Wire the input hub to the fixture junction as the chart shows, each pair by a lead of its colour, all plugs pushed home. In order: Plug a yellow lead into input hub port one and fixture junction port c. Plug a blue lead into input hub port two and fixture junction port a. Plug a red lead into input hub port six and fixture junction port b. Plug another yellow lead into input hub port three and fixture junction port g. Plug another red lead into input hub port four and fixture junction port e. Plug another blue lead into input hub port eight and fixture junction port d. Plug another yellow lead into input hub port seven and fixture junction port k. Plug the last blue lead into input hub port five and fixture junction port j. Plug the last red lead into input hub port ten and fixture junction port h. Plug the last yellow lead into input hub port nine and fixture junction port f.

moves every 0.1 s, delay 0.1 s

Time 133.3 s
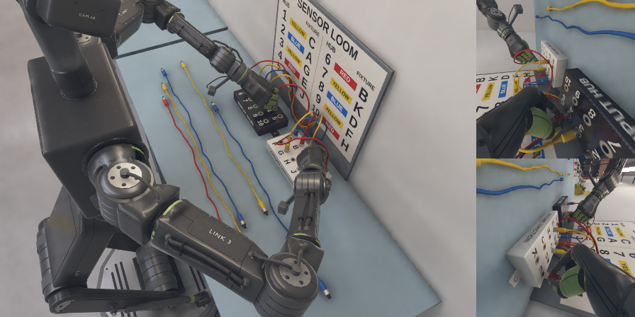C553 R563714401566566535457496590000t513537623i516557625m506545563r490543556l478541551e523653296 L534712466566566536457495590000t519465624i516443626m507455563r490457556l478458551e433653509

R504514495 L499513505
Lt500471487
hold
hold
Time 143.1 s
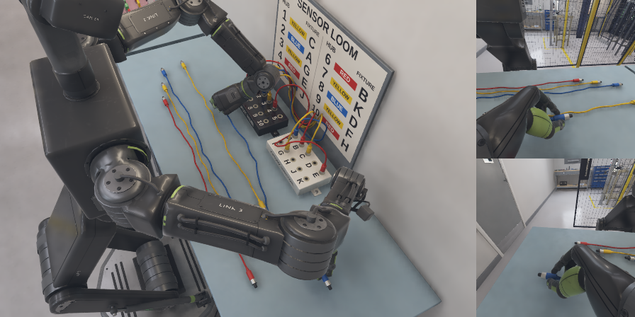C553 R554715327524581446404511474003t517534624i516558626m507545564r490542557l478541552e529640308 L488714471474580553581489557003t517466625i516441626m507455564r490458557l479458552e467635488

R496473512511512491500 L502474498500488486500e481475514
R494470514511512491500 L503470498500489485500
R494467516511512491500 L503466497500489485500
R494466518511512491500 L504466498500488486500
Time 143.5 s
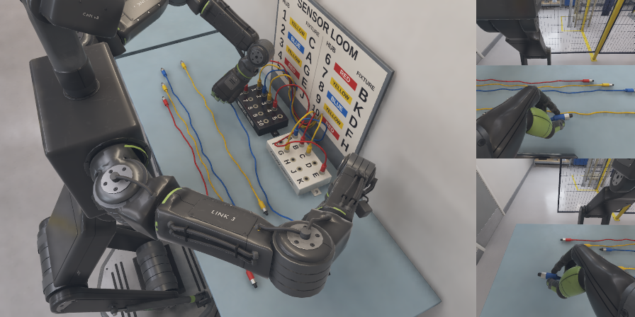C553 R553703333526586455404527495003t517534624i516558626m507545564r490542557l478541553e525634299 L490702470483585550566472570002t517466625i516441626m507456565r490457558l478459552e457624495

R495465520511512490500 L505465499500488486500t502492498e478479509
R496466521511511491500t502507498m500500501 L506466500500489486500e478479507
R498467522511511491500 L507468503500489486500e478482507
R500468523511512491500 L508469507500488486500e478486507
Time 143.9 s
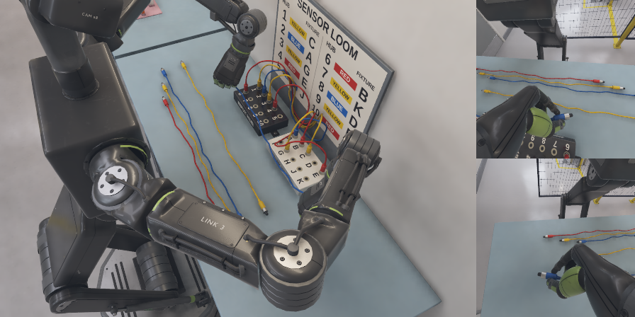C553 R551688342532588465410539517003t517534624i516558626m507545565r490542557l478541553e521629295 L493687469494588548545460580002t519465625i516441626m507456565r490457558l478459552e447615498

R504471525511512491500 L510472512501488486500e478489507
R508475527511512491500 L512475517501489486500e479493507
R512478530511511491500 L515478523501489485500e481496507
R515480533512511490500 L517480528500489485500e482498507
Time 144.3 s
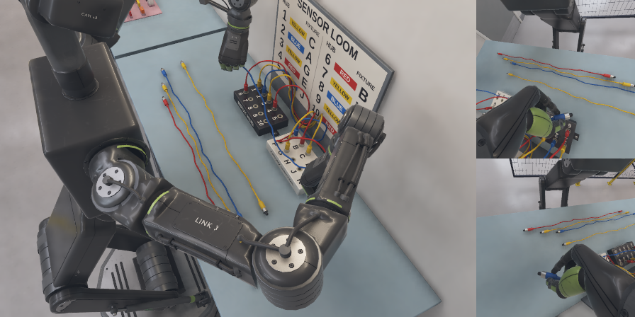C553 R554677354538589473421546540003t518534624i516558626m507545565r490542557l478541553e521625296 L499675475504588548520452585002t519465625i516441626m507456565r490457558l478459552e437612502

R517482534512512490500 L519482531500489485500e484500506
R518483534511512490500t501508498i501491497 L519484532501489486500e487502505
R518484535511511490500t501510497i502490496m500500499l500500499e505491515 L520485531501488485500e490502504
R517486536511511490500t501511497i502489496m500500498r500501499 L521486526501488485500t500492497i501509497
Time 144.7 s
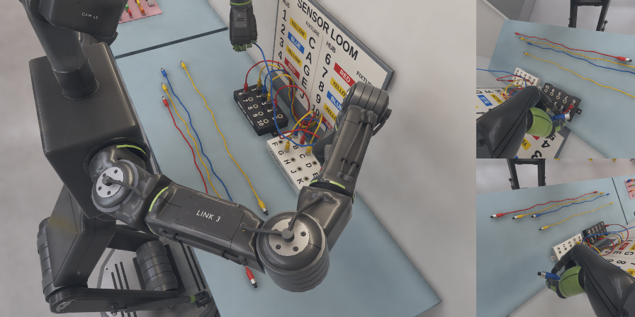C553 R563669369547586480437548561002t518534624i516558626m507545565r490542557l478541553e523622302 L508668489515585550494450587002t519465625i516441626m507456565r490457558l478459552e431612504

R512488538511511491500t501513496i502488496 L522489517501490486500
R507491543510509492500t501514495i502486495 L524491506501491488500t500490497i501510497r500500499
R499496547506505494500t501514495r500500499e508493529 L526497487501494492500t501489496i502511496m500500499l501499499
R491503549503502497500e509493536 L526503469500498496500t501490497i502509497r500499498
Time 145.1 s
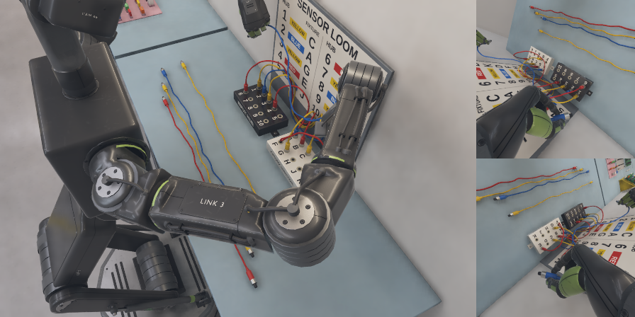C553 R568665388554583485453545576002t519535624i516558626m507545563r490543557l478541552e527619312 L519664495523581554472453584002t519465625i516441626m507456565r490458558l478459552e433612503

R487512544503501499500e508499532 L518512460498500497500t500492498i501508498
R486520538506500500500e507507523 L508520459496500496500t499493498
R489526525511501501500e505515503 L495525467493499492500t499491497i501509497
R492528514517501501500 L486527476489498488500t500490497i502511496
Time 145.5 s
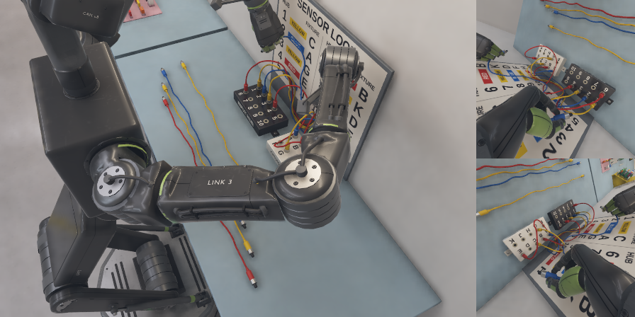C553 R563672407555583490455539580001t519535624i516558626m507545563r490543556l478541551e529621321 L526671478527582551468458585002t519465625i516441626m507456564r490457556l479458551e438613502

R495530506519501500500 L483531483487498486500t500488497i502512496e474521518
R496534503519501500500 L486534488487499486500t500487496i502513496m500499499
R498537500518501501500 L490536493488499487500t500488496i502511496
R499539498517501501500t499512496i502486495l500501499 L493539496489499488500t500490497i502511497
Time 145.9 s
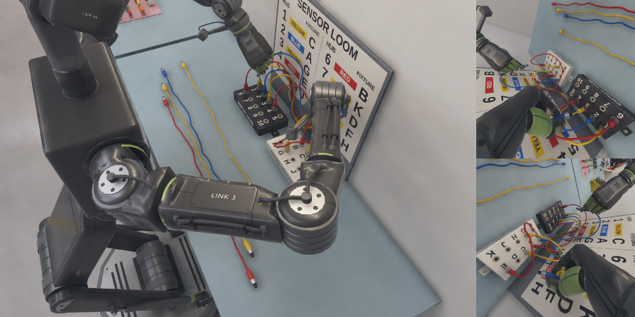C553 R561686411554583512457516589001t520535624i516558626m507545563r490543556l478541551e530634311 L521685471543583536460482590002t519465625i516441626m507455563r490457556l479458551e427623509

R498535498514501501500t500513496i503485495 L495535498491499490500t499492498i501509497
R497531497510501501500t499512496i502486495e497520490 L496531499493499492500t499493498m500501501e494520505
R498525498506501500500t497508498i502490497l501500500e499513496 L497526499495500495500i501508498r500501501e500514502
R498522498503500500500t496506499i501493498e499512499 L498521499i501507498m500501502l500501501
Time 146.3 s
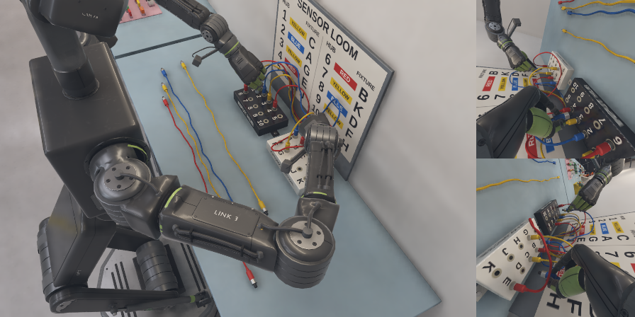C553 R561701411553581526458499591001t519535624i516558626m507545563r490543556l478542551e528643306 L520700470553580527457499590002t520466625i516442626m507455563r490457556l479458551e424633512

R499518499m500500501r500500501l501499501e501509503 L498516499
R500512499i501492497 L499511499500500499500
R500507498t499509498i502490497 L499506499
Rt500510497i502488496
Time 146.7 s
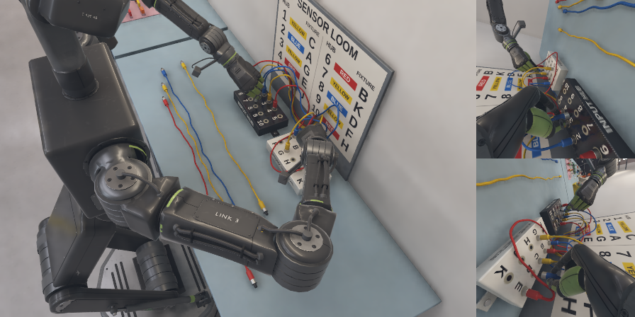C553 R560708411553581527458497591002t516534625i516558626m507545564r490543557l478541551e529646307 L520707470554580525457501590002t520465625i516441626m507456565r490458557l478459552e424636512

Rt500512496i502487496m500500499r500500499
Rt500513496i502485495
Rt500514495i502483494
Rt501515495l500501499
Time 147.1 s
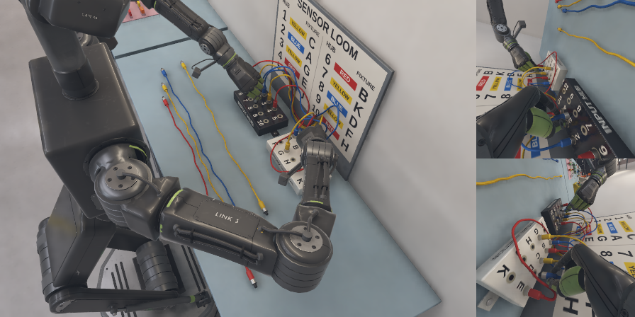C553 R561708410553581527458497591001t516535625i516559626m507545563r490543556l478541551e529646306 L520707470555580525457501590002t520465625i516441626m507456565r490458557l478459552e424636512

R499499500t500513496i502485495 L500499498
Rt500508498i502489497
Rt500507498i502490497l501500501
Rm499500501r500500501l501499501
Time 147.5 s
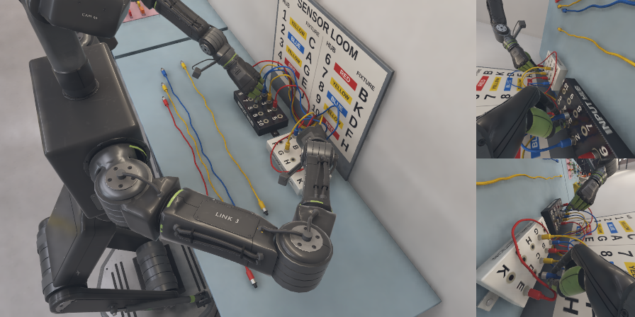C553 R561708411553581527458497591002t516534625i516558626m507545563r490543556l478542551e529646307 L520707470554580525457500590002t520465625i516441626m507456565r490458557l478459552e425636512

Rl501499502
Rm500500502
R499501498504500502500 L499500499501500501500
R499505497511501505500 L499503498502500502500
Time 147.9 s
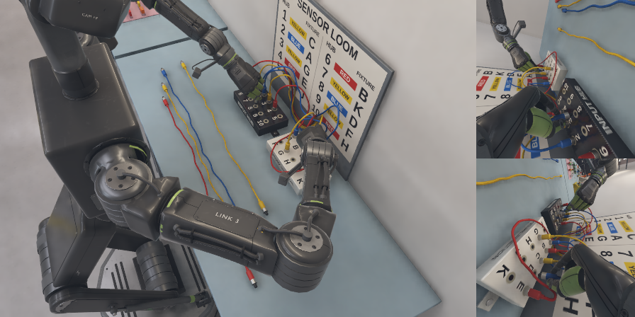C553 R561708411552581528458496591002t516534625i516558626m506545564r490543557l479541552e528647306 L520707470554580526457500590002t520465625i516441626m507456565r490458557l478459552e425636512

R500507496512501505500t500509497i501490497 L499504497502500502500
R500506497506501502500t500511497i501488497m500500499 L499504497
R500504498t501512496i502487495r500500499l500500499 L499503499
R500503500t502513496i503485495m500500498l500501499 L499503500
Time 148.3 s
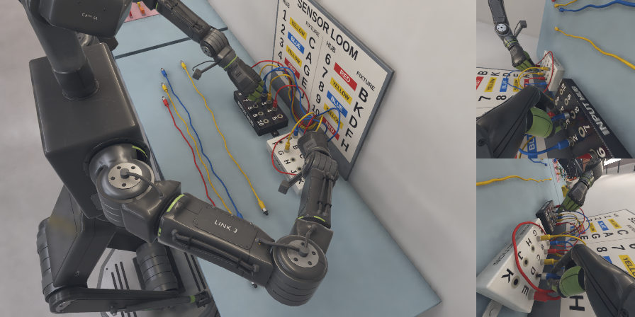C553 R561710410549579536460483590002t515534625i516558627m507545565r490543557l479541552e527651303 L520709469552581527457497590002t520465625i516441626m507456565r490458557l478459552e426637512

R501503500t502515495i503483494 L500502501
R502502501t502517495i503482494 L502501501
R502502501 L503500501
R502503500 L503500500
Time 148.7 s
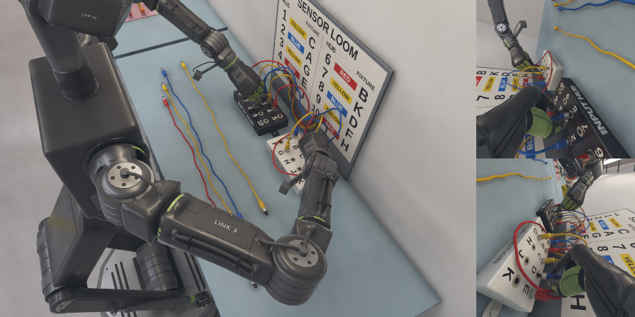C553 R562711411549579536460483590001t514535625i517558627m507545563r490543557l478542551e527652304 L520710470553581527457497590002t519465625i516441626m507456565r490458557l478459552e427637511

R500503499501500498500i502481493 L500501499502500497500
R496504497503500493500 L495502497504500492500
R491505495505500490500e494508490 L491502496505500489500i501509497
R489506495505499489500e489524486 L490503496505500489500t501491497i502510496
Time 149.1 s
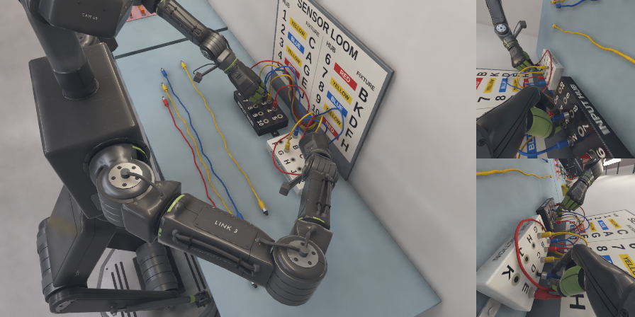C553 R562711410555574539459483590001t514535625i516558627m507545563r490543557l478542551e526654301 L520710470558575530457497590002t518465625i516441626m507456565r490458557l478459552e422644513

R492506496504500491500e489526488 L493504497505500491500t501489497i502513496m500499499r500500499l500499499
R496505497502500495500e493516493 L497503499503500495500t501487496i502513496r500499499
Re498506499 Lt501486495i502514495m500499498
L500501501t502485495i503515494
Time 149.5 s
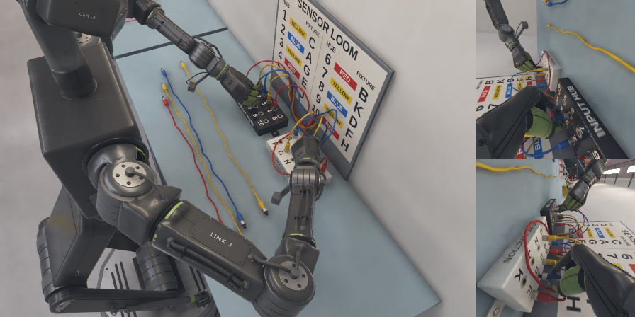C553 R559711409562565543457483588001t513535625i516558627m507545563r490543557l478542551e522661298 L518711469566567534457497590002t518465625i516442626m507455564r490457557l478458551e418651513

hold
L499501500
hold
R499500499500500500500
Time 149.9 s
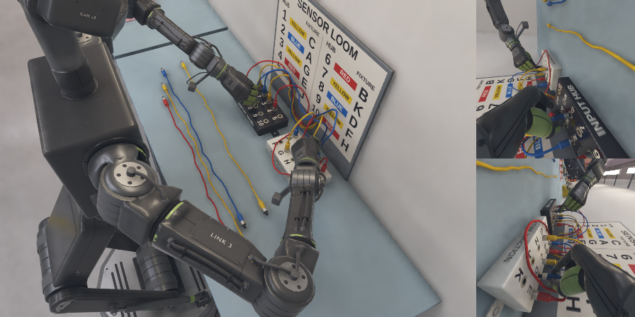C553 R559711409562565543457483588001t513535625i516558627m507545563r490543557l478542551e522661298 L518711469566567534457497590002t519465624i516442626m507455563r490457556l478458551e418651513

R499496499
R501494501498500505500
R504492502496500510500t502515495i503483494r500501499l500500499e512467511
R505492502495500511500t502514496i503485495e510474512
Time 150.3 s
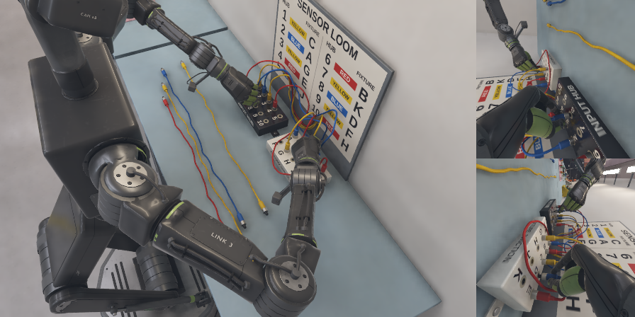C553 R560710409559569542458482589001t515535625i516557627m507545563r490543557l478542551e525654300 L518711469566567534457497590002t519465624i516442626m507455563r490457556l478458551e418651513

R504494502495500511500t502516495i503483494e506486509
R501496501496500507500t501514496i502485495e504496508
Rt501516495i502483494e501499502
Rt500511497i501488496
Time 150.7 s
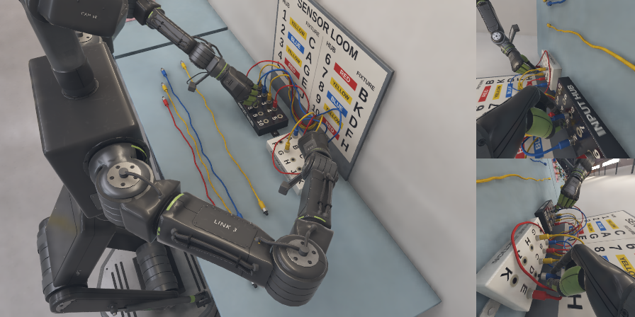C553 R561709410550579537460483590002t515534625i516557627m507545563r490544556l478542550e527650303 L518711469566567534457497590002t519465624i516442626m507455563r490457556l478458551e418651513

Rr500499501l501500501
R499499500t501513496i502486496
R500501502500500501500t501515495i503485495
R500503504499500502500t501517495i503483494r499500499
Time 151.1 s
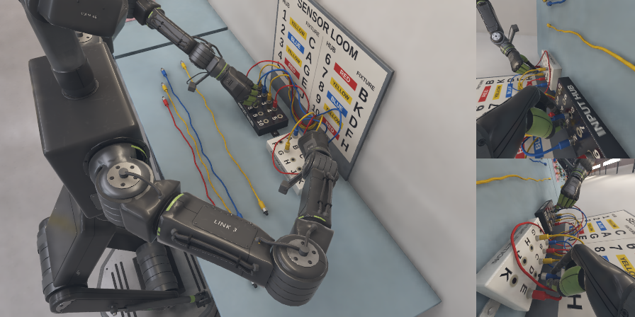C553 R561709410550579537460483590002t515534625i516557627m507545563r490543557l478542551e527650303 L518711469566567534457497590002t519465624i516442626m507455563r490457556l478458551e418651513

R500504503t500513497i502487496
R499503501t500511497i501489497m500500501r499500500
R499503500r500500501
R499503499t501512496l500499501
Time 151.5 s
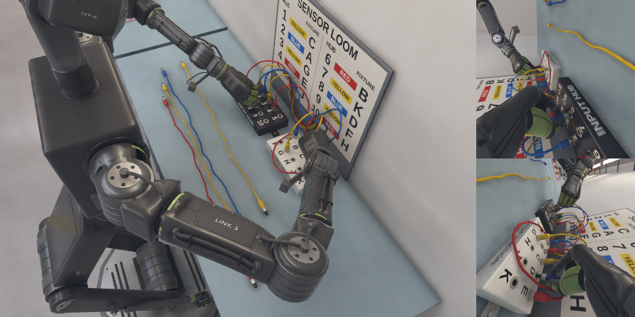C553 R561711411548580536460483590002t514534626i516557627m507545563r489543556l478542551e527651304 L518711469566567534457497590002t519465624i516442626m507455563r490457556l478458551e418651513

R501503500t502514496i502486495
R503504501t502515496i502484495 Lt503485495i502515495
R503503501t502516495i503483494m500500499r500500499l500501499
R501503500500500499500t502518495i503482494
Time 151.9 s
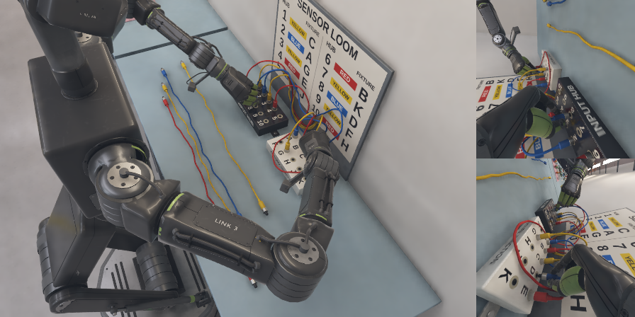C553 R562711412549579537460483590002t514534625i516557627m507545564r490543557l478541552e527652305 L518711469566567534457497590002t520465624i516442626m507455563r490457556l478458551e418651513

R497504497502500495500t503519494i504480493
R493505495504500491500t503520494
R490506494504499490500i503479492
R490504495505499490500t502512496i499488495
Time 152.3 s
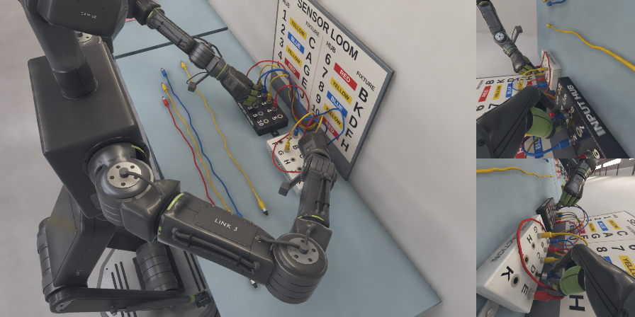C553 R561712411556573539459483589000t514542624i520549625m507545563r490543556l478542551e526653302 L518711469566567534457497590002t520465625i516442626m507455563r490457556l478458551e418651513

R493501496504500492500t503512495i499487494
Rr500501499
hold
hold
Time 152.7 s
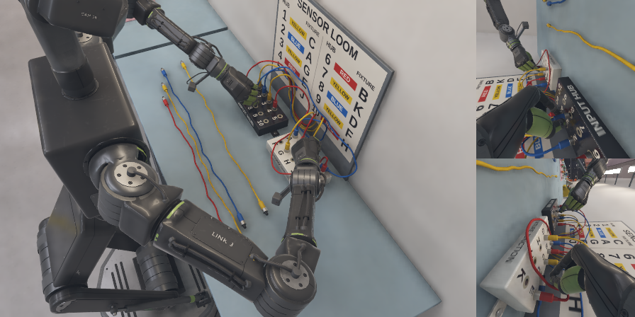C553 R559713409562566543457483589000t512542623i517549625m507545563r490543556l478542551e523660298 L518711469566567534457497590002t520465625i516442626m507455563r490457556l478458551e418651513

hold
R499499499t505513496
hold
R499500498
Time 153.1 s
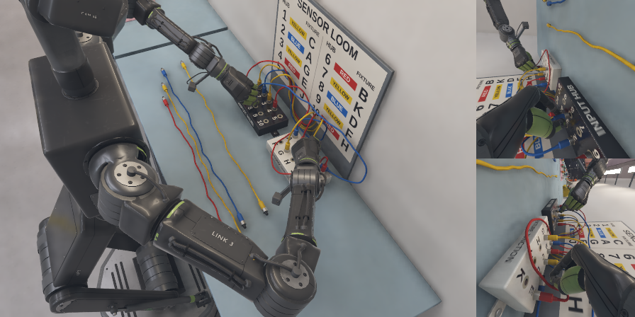C553 R559713409562566543457483589000t512541623i517549625m507545563r490543556l478542551e523660298 L518711469566567534457497590002t520465625i516442626m507455563r490457556l478458551e418651513

hold
hold
hold
L498503500499500500500
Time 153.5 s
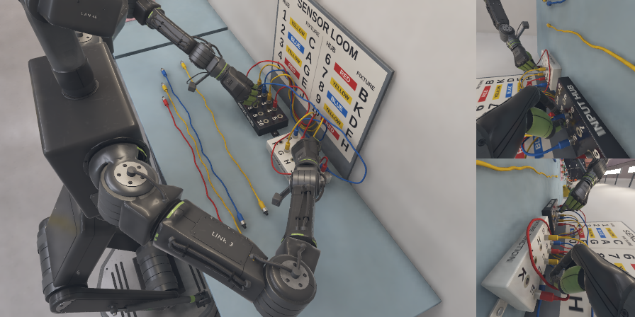C553 R559713409562566543457483589000t512542624i517550625m507545563r490543556l478542551e523660298 L518711469566567534457497590002t520465625i516442626m507455563r490457556l478458551e418651513

L498505500499500499500
L498506501
hold
L499505502
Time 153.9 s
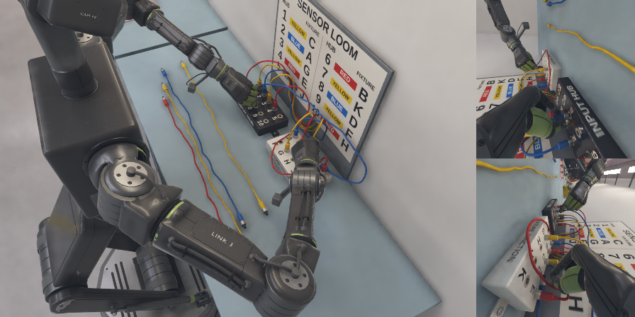C553 R559713409562566543457483589000t512542624i517550625m507545563r490543556l478542551e523660298 L518711469567566533457498590002t519465624i516442626m507455563r490457556l478458551e417652513

hold
hold
hold
hold
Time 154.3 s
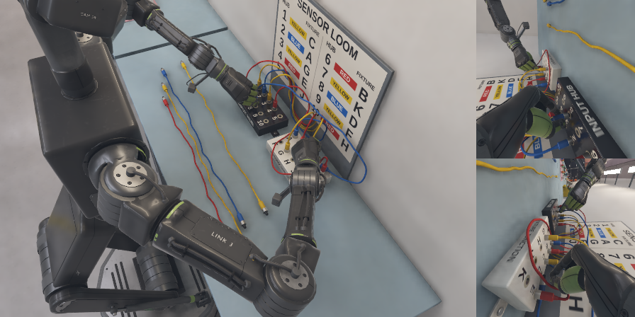C553 R559713409562566543457483589000t512542624i517550625m507545563r490543556l478542551e523660298 L518711469567566533457498590002t519465624i516442626m507455563r490457556l478458551e417652513

L498505501t503482494i503518493
L498506501t503473488i505527487m500501501
L498509502t504470486i506530485
L498512503499499500500
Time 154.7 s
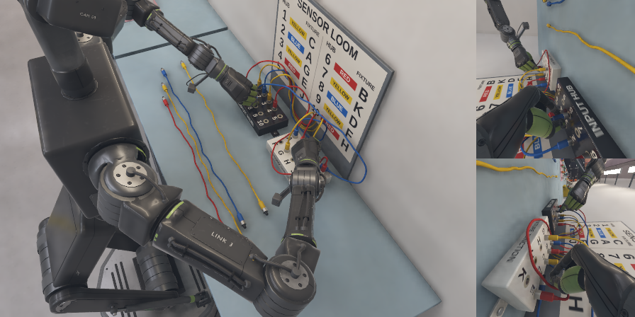C553 R559713409562566543457483589000t512542624i517550625m507545563r490543556l478542551e523660298 L518712469568566533457498590000t519464624i516442626m507455563r490457556l478458551e417652513

L497513504m500500499
L498513505
hold
Lt501471487i507532484
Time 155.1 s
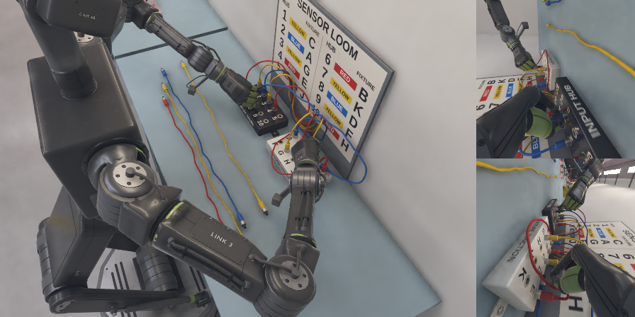C553 R559713409562566543457483589000t512542624i517550625m507545563r490543556l478542551e523660298 L518713470569565533457500590000t518463624i516441626m507455563r490457556l478458551e416654513

hold
hold
R497494498t505511496i502489496m500500501r500499501 L499507503t501476489i505528487r499500499
R494487496t504502499i500499499m500499505r500498503l501498503 L499503501500500501500t501483494i504520492r500500499
R491481495t503492500i498512501m499501507r500499505l501498506 L500500500t500494498i501507498r500500499
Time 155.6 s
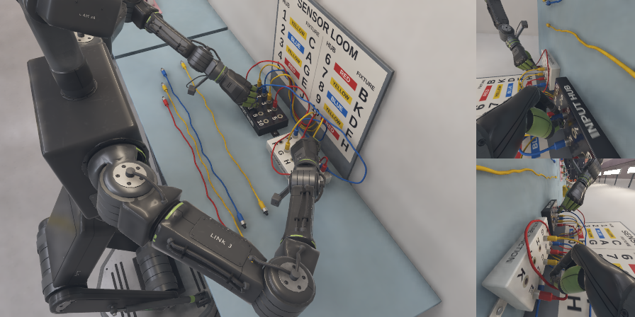C553 R558710408562566543457483589000t512542624i518550625m507544564r490542557l478542551e522659296 L518713470568565533457500590000t517463624i516441626m507455563r490457556l478458551e416654513

R489476495501500501500t503488501i498513500m499501508r500498506l501498507 L500499499500500500500t499501500i499499500r501500500
R488472492503502504500t502490501i498512500m499500506r500499504 L499499499t499503500i499497500
R489469489506505507500i499506500m500500502r500500502l500499504 L499498499t499504500i499495500
R492473486508507510500m500499501r500500502l500500502 L499497499t498508500i499493499m500501505r500503503l501502504
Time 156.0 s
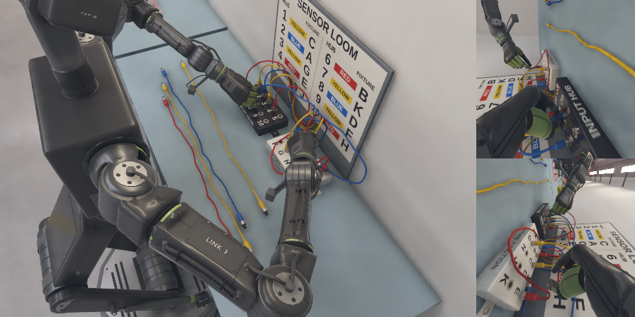C553 R554699405559568544461477589007t515531624i515563625m506544573r490541563l479539558e519656290 L518713470568565533457500590005t517466624i515438626m507455562r491457556l478458551e416654513

R497478485509509512500m500499501r500500502 L497496498i499495499m500501504r499502506l500501503
R500482485510510513500m500499501r500500502 L495494498t499504500i500498499m500501508r499501504l501502506
R502484484510509512500m500499501r500500502 L493491497t499501500i500501500m499500504r500500503
R504486483510509512500 L488485494r500500502l500500503
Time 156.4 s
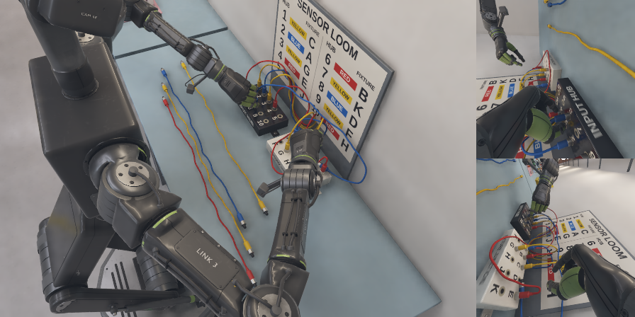C553 R553691398552572546480458589008t515530624i515563625m506544574r490541565l478539560e513656283 L516711469568565533457500590012t516472624i515433625m507457570r490459561l479461557e414653513

R506489483510509513500r500499501 L484479492m500500502l500500502
R508496484510510513500 L480475490m500500502r500500502l500500502
R512503484510510513500 L477472489m500500502r500500502
R514510485510509512500 L479473490m500500502r500500502
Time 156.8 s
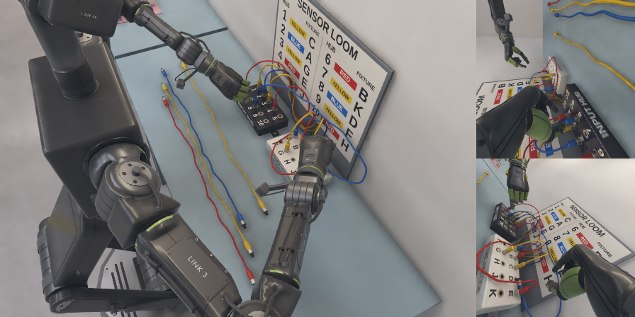C553 R557689391545574550502443582008t515530624i515563625m506543574r490540566l478539560e508656278 L508700464568565533457500590012t515472624i515434626m506457571r490459564l478461559e407648514

R517514486510509512500 L482477492m500500502r500500502
R518518487510510513500 L487484494m500500502
R519519489510510513500 L491489496m500499502r500501501
R517520492509509512500
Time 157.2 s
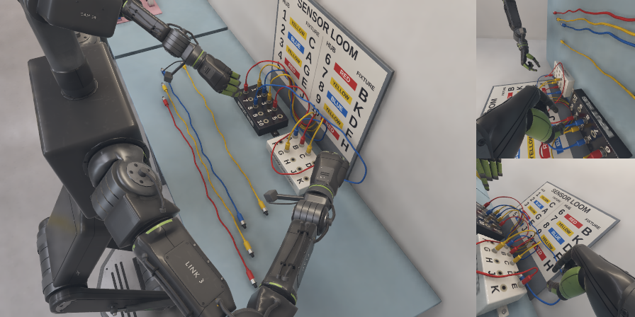C553 R565697386537574555526434571008t515530624i515563625m506543574r490540566l478539560e505662277 L502693462568565533457500590012t515472624i515434626m506457573r490459566l478461559e402646514

R515519496509509512500
R513521501508508511500
R511522506507507508500
R508520509504504504500
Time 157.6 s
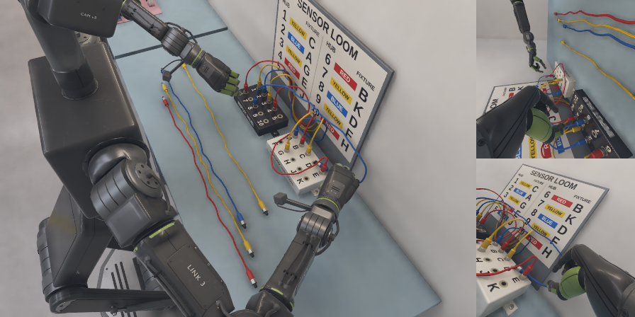C553 R571706386532573561545432558008t515530624i515563625m506543574r490540566l478539560e504674281 L502693462568565533457500590012t515472624i515434626m507456574r490460566l479461559e401646514

R506518510
R505512509
R502510507
hold
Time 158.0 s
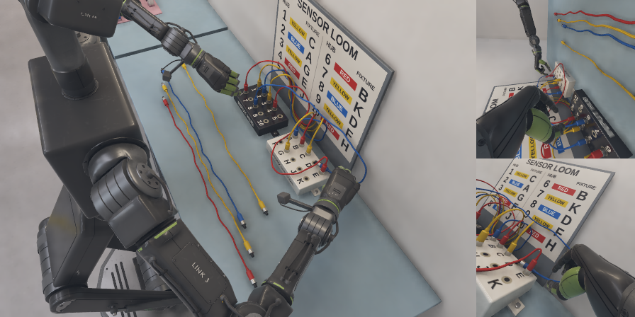C553 R573713390532573561546432557008t515530624i515563625m506543574r490540566l478539560e506679286 L502693462568565533457500590012t515472624i515434626m507456574r490460566l479461559e401646514

hold
hold
R499499500
L499498499499499500500i500501500
R501502503 L501496495495496501500t501496500i501505499m500500499
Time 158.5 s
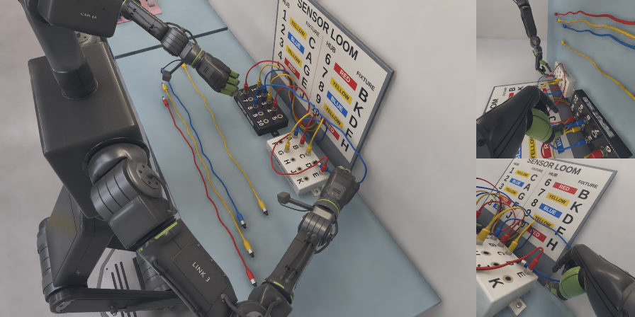C553 R573713390532573561546432557008t515530624i515563625m506543574r490540566l478539560e506679286 L502693462568565533456500590012t515472624i515434626m507456574r490460566l479461559e401646514

R502504506t500502500i500499500 L503494491490492503500t500498500i500502500m499500500
R503505507t500501500 L504494489487490504500t500496499i500505499m500500499
R503506506t500501500 L503494489487490504500t500501500i500499500m500500501
R502505505t501505499i501495499m500500499r500500499l501500499 L503494489486490504500t500500501
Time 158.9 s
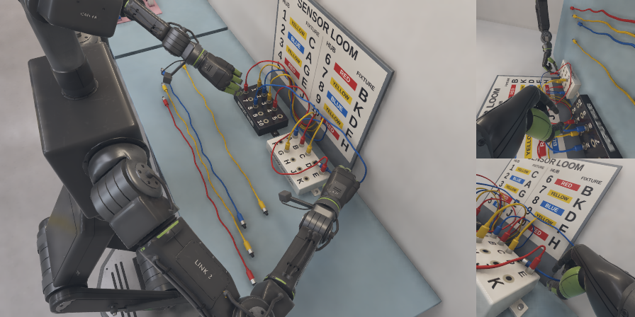C553 R574716393532573561546432557006t515531624i515562625m506543574r490540566l478539560e507681289 L503691457560574529444513582007t515469624i515438625m506456574r490460566l479461559e406647514

R502504504t500501500i500499500m500500501r500500501l501500500 L503494489486490503500t500501501e512499500
R501503503t500505499i500495499m500500499r500500499l500500499 L504494489486490503500e512501500
R500502502t500503500i500497500m500500501r500500501l500499500 L505495488487490504500
R500500501 L505498487486490504500
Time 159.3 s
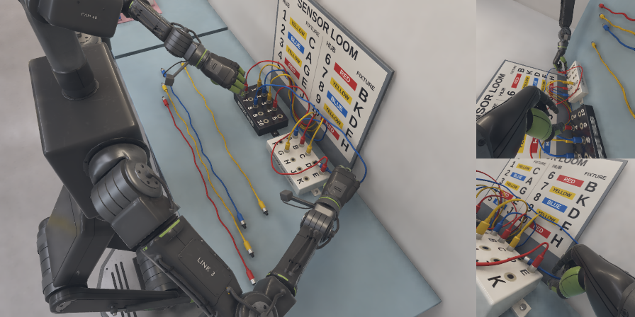C553 R575718395532573561546432557000t515535624i516558625m506543574r490540566l479539559e508681291 L505689452552583521432525568009t515470625i516436625m506456575r490460566l479461559e412648514

Rt500503501i500497501 L506499486486490504500
Rt499503501i500497501 L507501485487489504500
Rt500504500i501496500 L508503484487489504500
Rt500506500i501494499 L509505482486490503500
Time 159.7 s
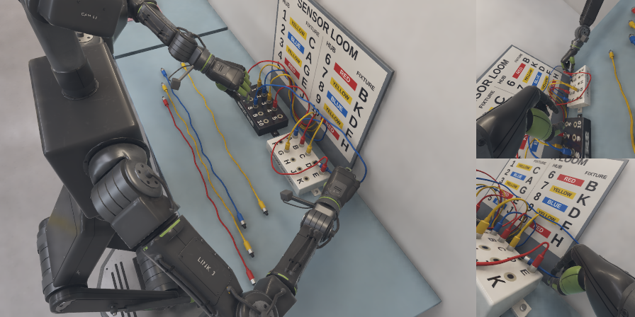C553 R575718395532573561546432557000t515538625i516555626m506543575r490540566l479539559e508682291 L508690445544589510420533550009t515470625i516436625m506456575r490460566l479461559e420652513

Rt500508499i501493498 L510506481486490503500
L511508481487490504500
Rt500505499i501496499 L511509479486490504500e525517490
Rt501509497i502490497m500500499r500500499l500501499 L511510479486489503500e524517489
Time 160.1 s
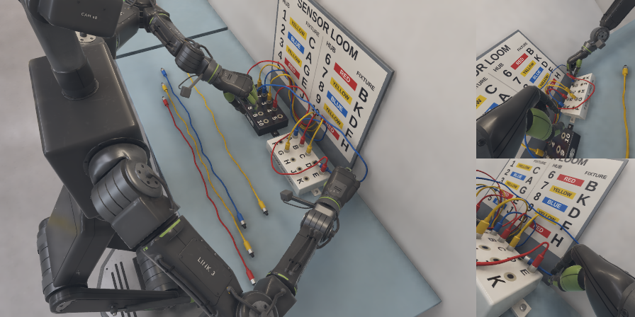C553 R575718395532573561546432557000t515540626i516556627m506543575r490540566l479539559e508682291 L513694436538593496412537530009t515470625i516436625m506456575r490460566l479461559e431660509

Rt501514494i503484494m500500497r500500497l501501498 L511510480487489503500e523519487
Rt501518493i503481493l501500497 L511511481486490504500e519523486
Rm500500497r500500497l501500497 L510511482486490504500e516522486
Rm500500497r500500497 L510512482487490503500e514523485
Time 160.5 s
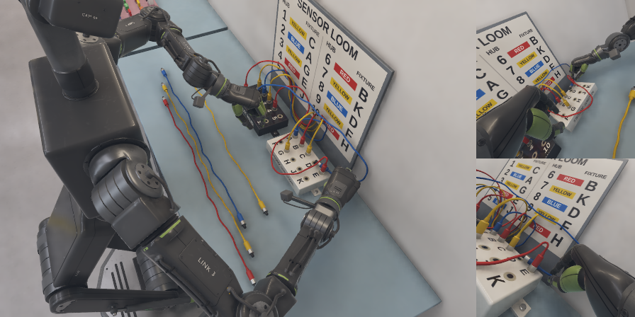C553 R575718395532573561546432557000t516540625i517554626m506543572r490540563l479539557e508682291 L518700427534592482407535507009t515470625i516436625m506456575r490460566l479461559e439669503

Rm500500497r500500497l500500498 L510513482488491503500
Rm500500497r500500497l500500498 L511516483491493502500
Rm500500497r500500497l500501498 L511517484495496501500
Rm500500497l500501498 L508515486
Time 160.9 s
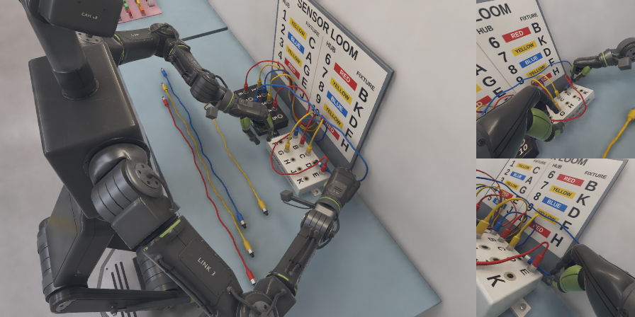C553 R575718395532573561546432557000t516539625i517554626m506543568r490540560l479539554e508682291 L524707419533591473406532493009t515470625i516436625m506456575r490460566l479461559e445678496

Rm500500497r500501497l500501498 L506513488
Rm500500497l500501498 L505510492
L503506494
Rm500501498r500501499l500501499 L501503497
